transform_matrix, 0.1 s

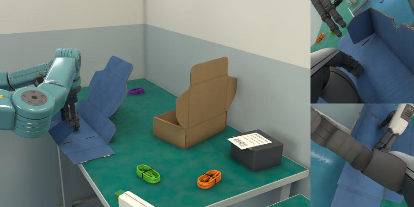R 502 -24 905, -9 -39 -92, 22 89 -40, 96, tips 122 1 31, 26 143 97, 4 153 102. L 538 197 817, 2 -1 -100, -17 99 -2, 87, tips 15 3 125, 21 -99 126, 4 -98 126. Base. Camera 310 -1091 1374, 39 85 -35, 91 -42 0
right matrix: -0.973 0.215 -0.089 0.502 0.233 0.893 -0.385 -0.024 -0.004 -0.396 -0.918 0.905; gripper: 0.096; thumb: 0.122 0.001 0.031; index: 0.026 0.143 0.097; middle: 0.004 0.153 0.102
left matrix: -0.986 -0.169 0.019 0.538 -0.169 0.986 -0.014 0.197 -0.016 -0.017 -1.000 0.817; gripper: 0.087; thumb: 0.015 0.003 0.125; index: 0.021 -0.099 0.126; middle: 0.004 -0.098 0.126
base: 0.000 0.000 0.000

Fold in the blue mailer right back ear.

right matrix: -0.947 0.304 -0.103 0.519 0.321 0.897 -0.303 -0.073 0.000 -0.320 -0.947 0.907; index: 0.027 0.143 0.097; middle: 0.004 0.154 0.102
left matrix: -0.987 -0.160 0.000 0.536 -0.160 0.987 -0.010 0.198 0.001 -0.010 -1.000 0.800; gripper: 0.093; thumb: 0.013 0.005 0.124; index: 0.021 -0.099 0.125; middle: 0.004 -0.106 0.125
